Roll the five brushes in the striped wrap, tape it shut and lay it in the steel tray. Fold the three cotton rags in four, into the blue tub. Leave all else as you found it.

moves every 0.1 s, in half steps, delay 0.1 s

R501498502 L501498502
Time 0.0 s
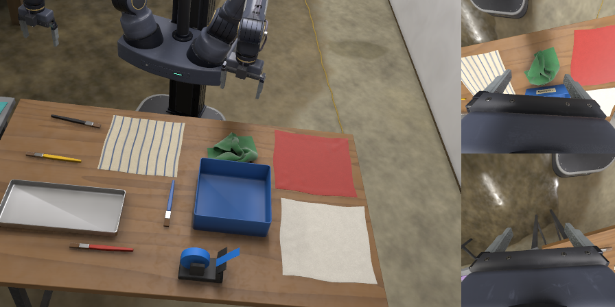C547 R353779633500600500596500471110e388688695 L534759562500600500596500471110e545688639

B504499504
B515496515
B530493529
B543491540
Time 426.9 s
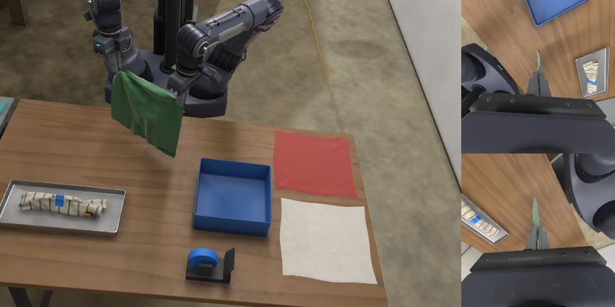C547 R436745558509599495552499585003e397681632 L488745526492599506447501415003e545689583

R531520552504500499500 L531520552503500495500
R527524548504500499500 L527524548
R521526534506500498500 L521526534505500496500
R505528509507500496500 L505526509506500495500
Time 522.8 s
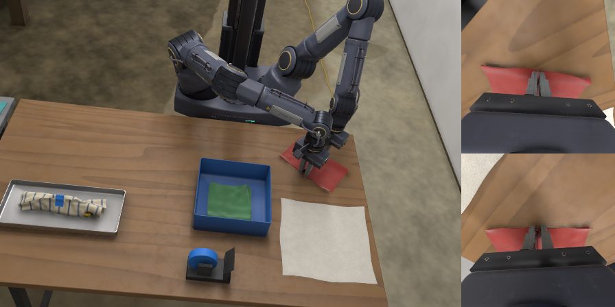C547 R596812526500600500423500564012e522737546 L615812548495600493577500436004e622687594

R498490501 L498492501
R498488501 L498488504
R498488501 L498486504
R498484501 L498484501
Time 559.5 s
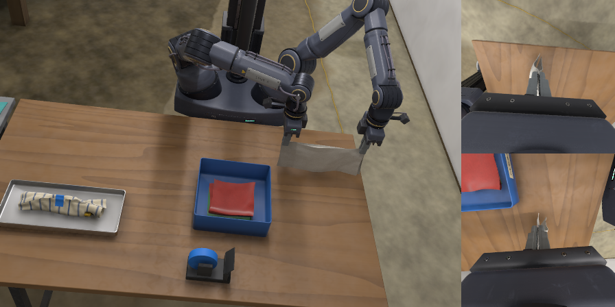C547 R573780529500600500503500600003e499711552 L638780527499600499496499400003e627689598

hold
hold
hold
hold
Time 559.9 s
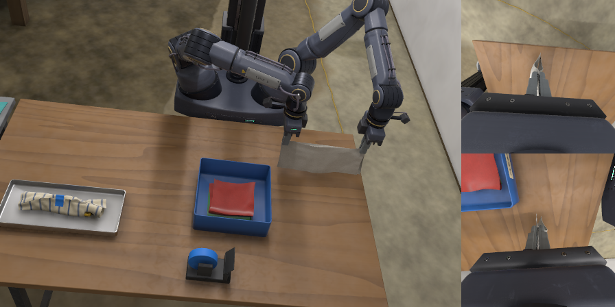C547 R573780529500600500503500600003e499711552 L638780527499600499496499400003e628689598

hold
hold
hold
hold
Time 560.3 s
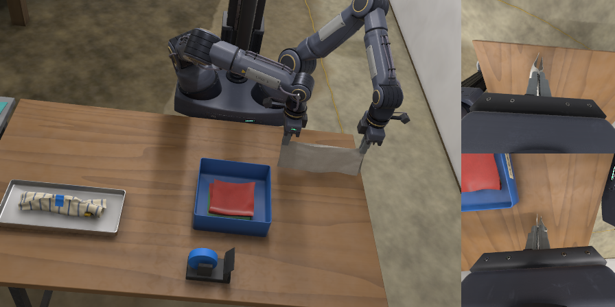C547 R573780529500600500503500600003e499711552 L638780527499600499496499400003e628689598

hold
hold
hold
hold
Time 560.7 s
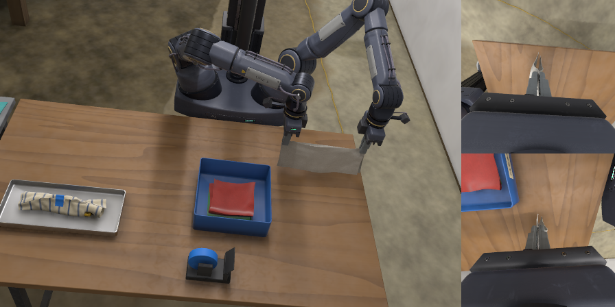C547 R573780529500600500503500600003e499711552 L638780527499600499496499400003e628689598

hold
hold
hold
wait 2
R504496523499512498500 L501496504502512499500
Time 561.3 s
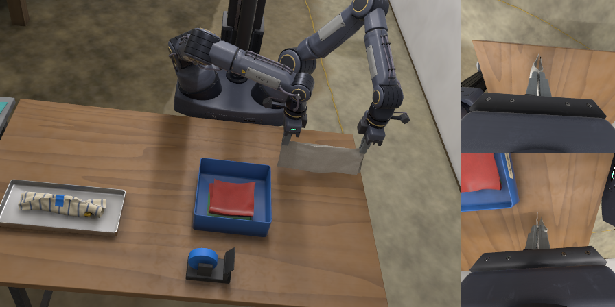C547 R573780529500600500503500600003e499711552 L638780527499600499496499400003e628689598

R512496548499526498500 L505496509502526499500
R521494574498530501500 L509496513500530500500
R528496592501530502500e522480523 L510494515498530501500
R530496598500532500500e526480525 L511494517499532498500
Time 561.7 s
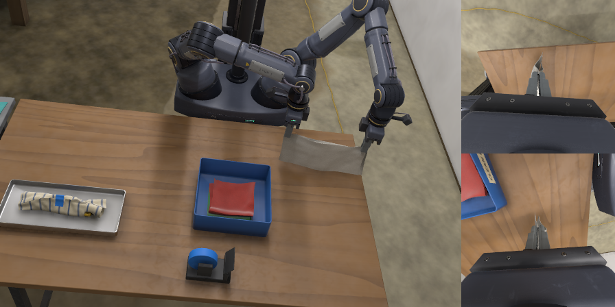C547 R578779543500600500524500597003e502706557 L640779529499600500476500403003e627689600

R530496590500530500500 L509496516499530498500
R530498582502524499500 L509498516500526500500
R531500571502520499500 L510500518500520500500
R530500563500518500500 L508500519500518500500
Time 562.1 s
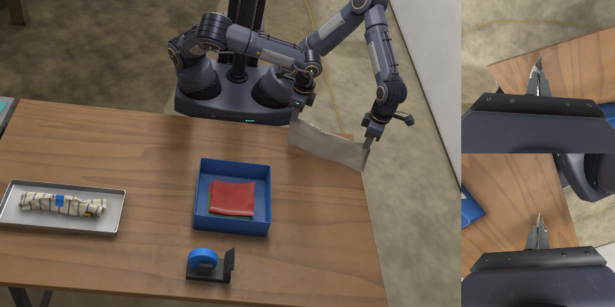C547 R585779561500600500542500591003e509702563 L642779532500600500457500410003e627688602

R532500562500516500500 L508500519500516500500
R531502558500516500500 L507502518500516500500
R526504549500518500500 L506504516500516500500
R518506537502518499500 L505504515500518500500
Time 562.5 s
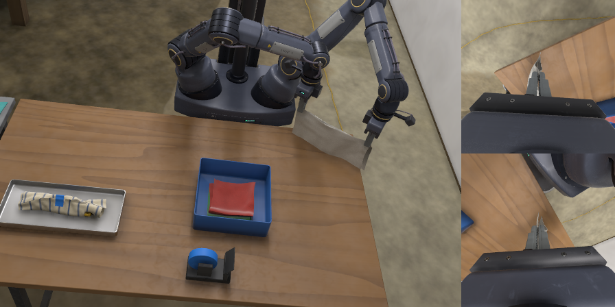C547 R592780573499600500554501584003e516701568 L644780536499600500446499416003e626687604

R511506525502516499497 L502504509499516498500
R501506507 L496506501499510498500
R493508495 L492508494
R484512485500500500504e490508485 L486512483
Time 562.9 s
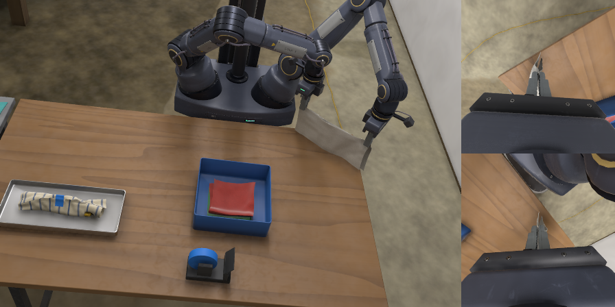C547 R593782575500600500559500580003e518701569 L644782536500600500440499420003e626687604

R479516478 L481514477
R478516474 L479514476
R478514474 L478514474
R477514473502502499500 L475514471502500499500
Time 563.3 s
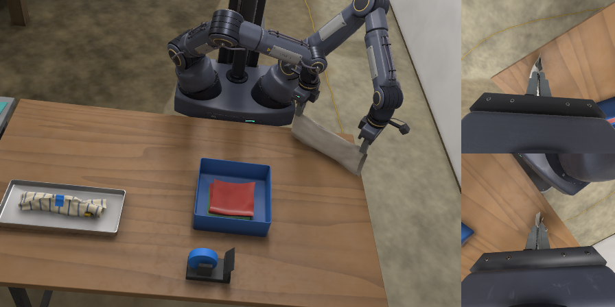C547 R589785569500600500560500580003e514702566 L640786531500600500440500420003e629690599

R474516470 L474516470503500497500
R471516466503500497500 L473516468503500497500
R473514468 L474514470503500497500
R476512475503500497500 L478510474503500497500
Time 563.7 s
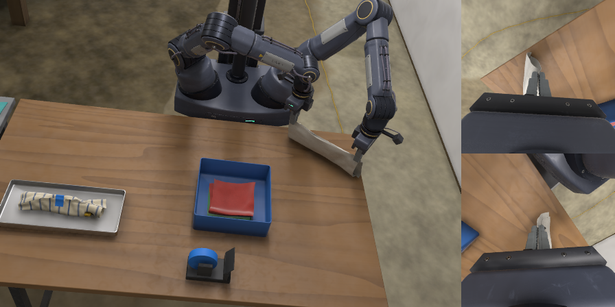C547 R583789562501600502560497580003e509703562 L635789523501600503440503420003e631694591

R484508485503500497500 L484506482502500496500
R492502494 L491502492
R497498500502500499500
R498498501
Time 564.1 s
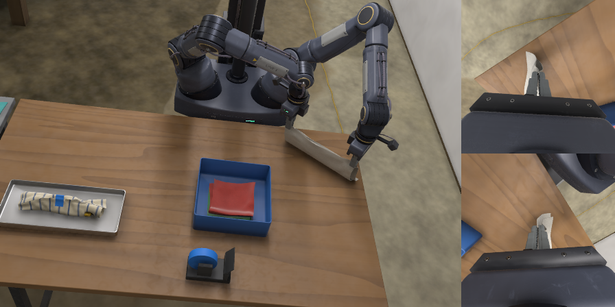C547 R581790559503600504560495580003e506704560 L632790521503600504440505420003e631695588

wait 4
R497500503
hold
hold
hold
R493504495502500499500 L495504497502500499500
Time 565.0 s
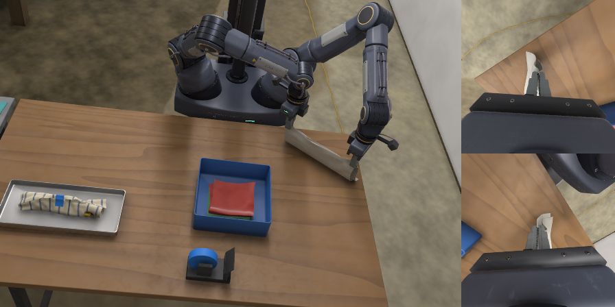C547 R581790559503600504560495580003e506704560 L633790521503600504440505420003e631695588

R488512489503500497500 L491512489503500497500
R482522481503500497500 L483522480505500496500
R478528477503500497500 L479528476505502496500
R478532474503500497500 L478530474503500497500
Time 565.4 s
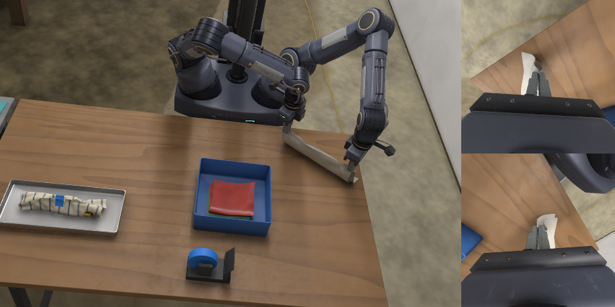C547 R578795555505600507560492580003e503706557 L630795517505600507440508420003e632699581

R478530474505500496500 L478528474503500497500
R480526480505500496500e479522476 L481526477502500496500
R482524481505500496500 L484524482503500495500
R486522483505500496500 L486520483505500496500e501526467
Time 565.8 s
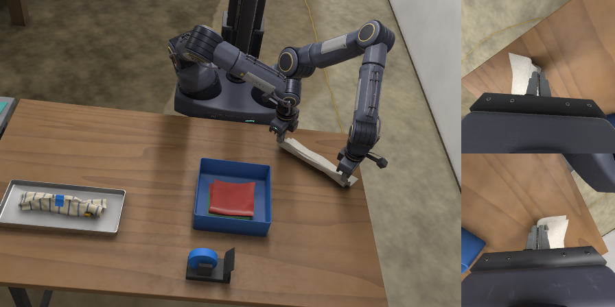C547 R574801550507599510559487580003e499710552 L626801511507599510441512420003e632703573

R486522483505500496500 L486520483505500496500
R486520486505500496500 L486520486505500496500
R486518486505500496500 L487518488505502496500
R486518486 L488516486505500496500
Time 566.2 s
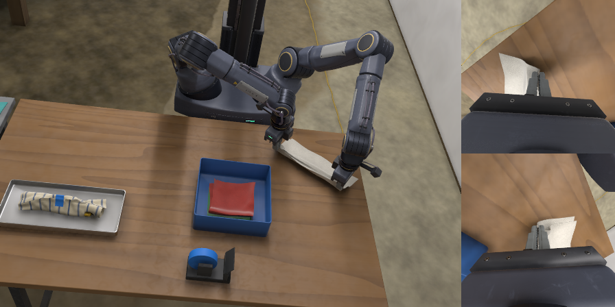C547 R571806546510599514559483579003e496714549 L623806508510599513441517421003e631708566

R486516486503500497500 L487516485503500497500
R488512489505500496500 L488512489503500497500
R491508492 L491508492502500496500
R495504497502500499500
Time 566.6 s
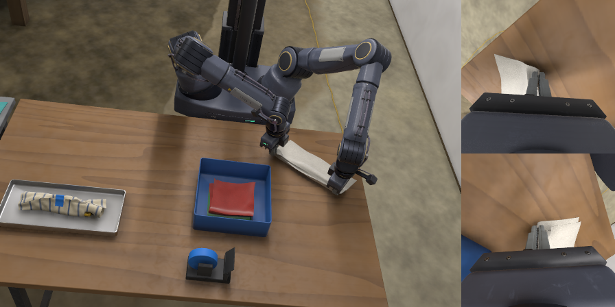C547 R569809544512598516558480579003e493717547 L621809505512598516441520422003e629711562

L497500500502500499500
L498498501
hold
R498498501500500500514 L498498501500500500514
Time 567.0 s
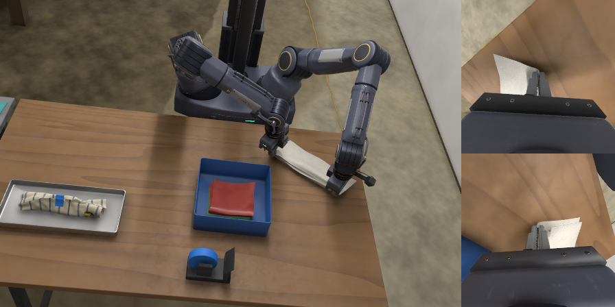C547 R569809543512598517558479579003e493717547 L621810505512598517441521422003e629712561

R498498501498500501506 L498498501498500501506
R497498500498500501513 L497498500498500501513
R495498497498500501500 L496498498497500500500
R493500495497500503520 L493498495496500501521
R493498495 L493496495
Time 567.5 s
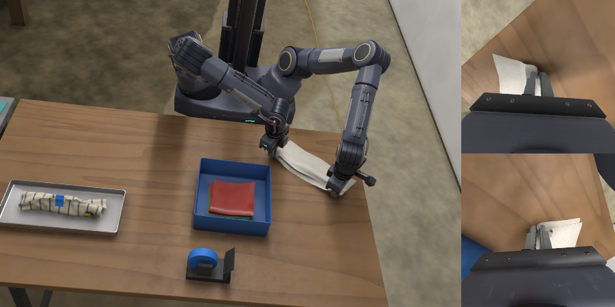C547 R568809543511598515559481579008e493717547 L620810504511598515441519421014e629712561

R493498495497500503500 L495498494497500503500
R491500492494502502500 L492500491495500504500
R491500489493500504500 L489500491494500505500
R488500489494500505500 L488498489492500506500
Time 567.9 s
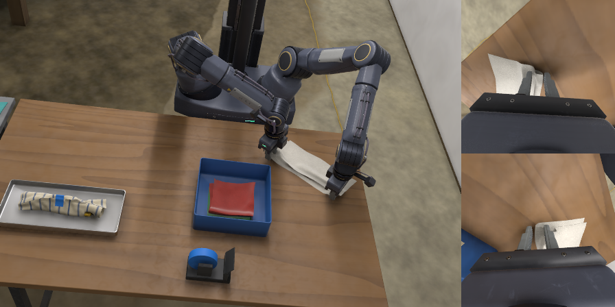C547 R567809541509599512559485579024e494715548 L619810502509599512441515421024e629712561

R487502488492500506500 L487500488491500505500
R487500485491500505500 L487500485493500504500
R487498485493500504500 L484498485494500505500
R486500483494500505500 L484498485494500505500
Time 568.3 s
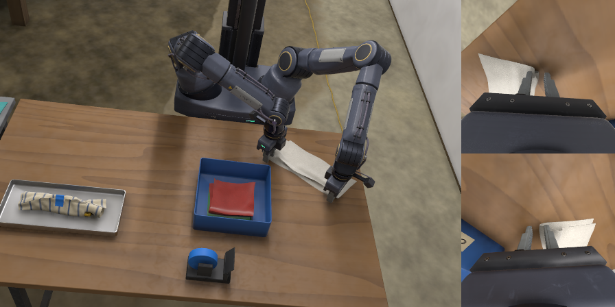C547 R565810537505600507560492580024e494714549 L616810499505600507440509420024e630713561

R484500485494500505503 L487500485493500504500
R487498488493500504500 L488498486493500504500
R491496492493500504511 L489496491494500505511
R496486498 L496484498495500504500
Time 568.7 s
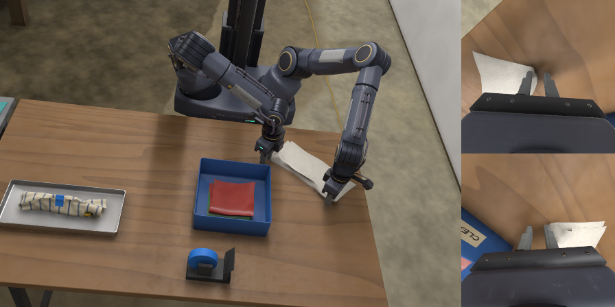C547 R562810534502600502560497580025e495713550 L614810496502600502440503420024e630713561

R501472504498500501514 L500472503497500503521
R502466506498500501500 L500464506
R501468504497500503500 L501468507498500501500
R500482503 L501480504
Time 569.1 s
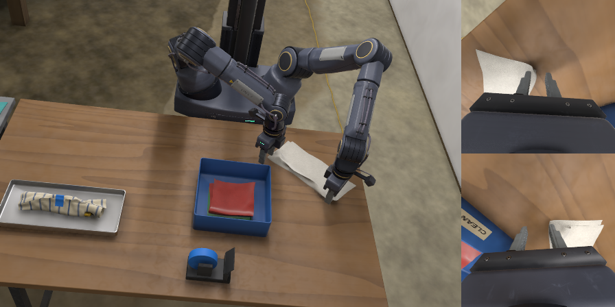C547 R562804534500600500560500580045e495709553 L614804496500600500440500420044e630710564

R500492503
hold
hold
hold
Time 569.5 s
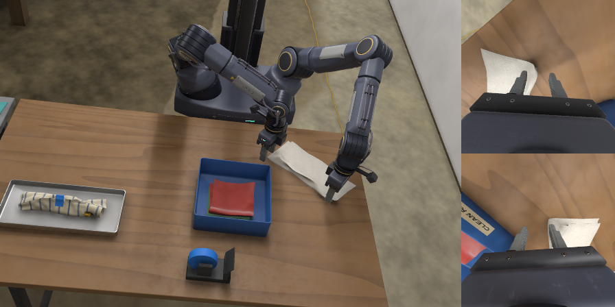C547 R562803535500600500560500580045e495709553 L614803496499600500440500420045e630710565

hold
R499498498500488500503 L502498509500490500503
R502498496500476497506e492514488 L506498516500478500506
R505498490500472497500 L511496528500472500500
R505496485499474498509 L517494538501472502507
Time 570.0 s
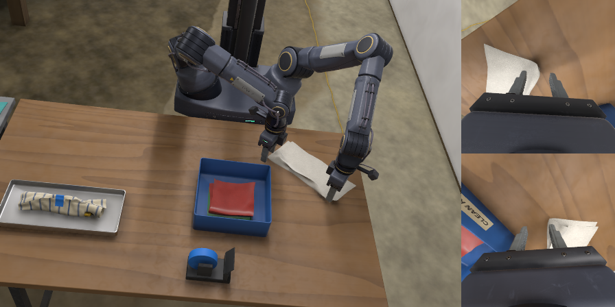C547 R563803533501600500548500588045e494711551 L615803499499600500452500412051e631707567

R510496484499474498500 L522494547500472503500
R513496481499472498503 L521494553500472503500
R514496480499472498500 L520494554501474502500
R514496480499472498503 L518496555501472502506
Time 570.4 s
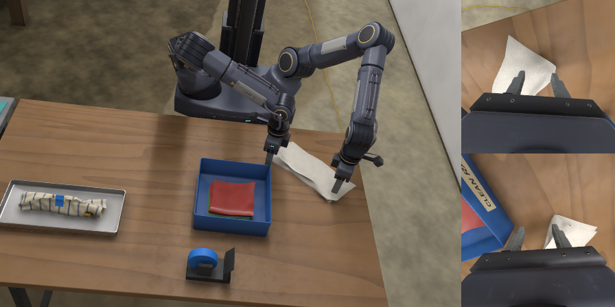C547 R566802529502600500529500596057e495714549 L620802510497600500471499404054e632702576

R516496481500474497500 L514496554501472502500
R515496484500472497500 L509496550501472502500
R515498487499472498500 L502496546501472502500
R519500489499472498504 L499498543500472500504
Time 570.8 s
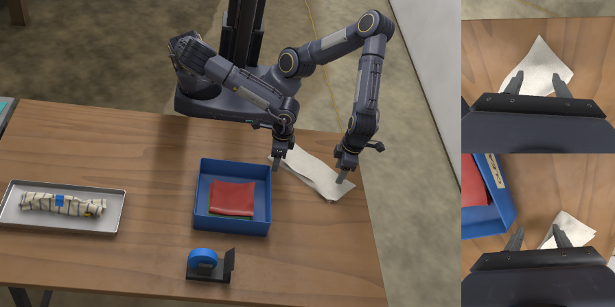C547 R570802525503600500508500600060e497718547 L623802520496600500492500400060e631697584

R522500489499470498500 L498500544500470500500
R522500489499470498500e517526489 L497500542500470500500
R526500491499470498500 L494500542501470502500
R526500491499470498504 L492500541500470503504
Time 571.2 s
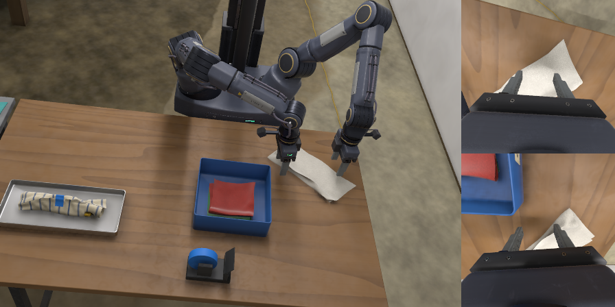C547 R575802522504600501485500599064e501723545 L622802529496600499515500401064e629693590

R529500491500470497500 L493500538498470501500
R529502494502470499500 L492500533500470500500
R529504497500470500500 L489502528501470502500
R528504499499470498500 L488504523501472502500
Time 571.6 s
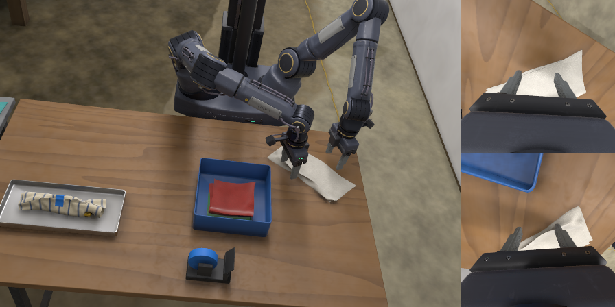C547 R582803520504600502463499593068e507727544 L621803536495600498537500407068e627690594

R531506500500472497500 L486506520500472500500
R534508503502474496503 L480508514500472497500
R535514507502474496500 L476512512502474499500
R533516508502474496500 L476516512502474499500
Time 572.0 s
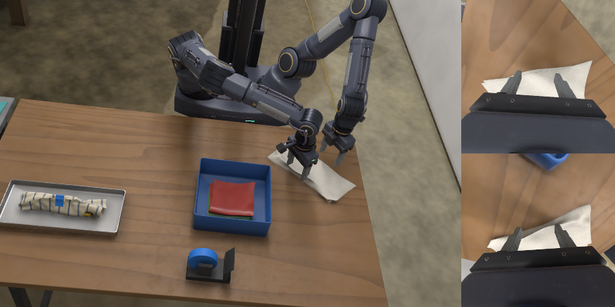C547 R589805521506600505444499583068e513732544 L617805539496600497556500417068e625689594

R528512508502474496500 L479514510502474499500
R518508506502476496500 L485508505502476499500
R510504505500486497500 L491502505500486500500
R503500503500496497500
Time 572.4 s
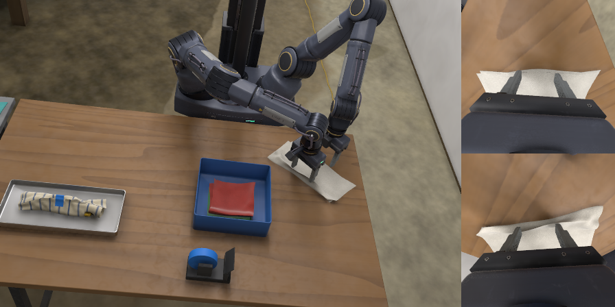C547 R594807522507599507431500573071e517736544 L614807541497600497569500427068e624689592

R500498503499498498497
hold
R498498501500500500500
R498498501500502500509
